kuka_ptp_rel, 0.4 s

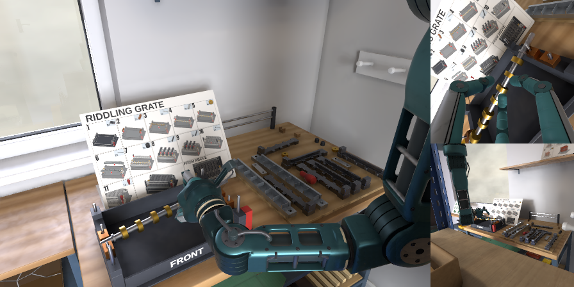R joints -78 -9 96 -101 -63 -92, 361 283 124, 85 12 -51, -47 -27 -84, 34, tips 0 -25 152, 22 13 153, -22 13 153. Torso joints 740. Base. Camera -205 324 562, 87 -15 -46, -18 -98 -1

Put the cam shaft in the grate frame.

PTP_REL {A1 8.49, A2 -5.46, A3 -7.73, A4 -26.76, A5 3.17, A6 33.30}
GRIP(33.9)
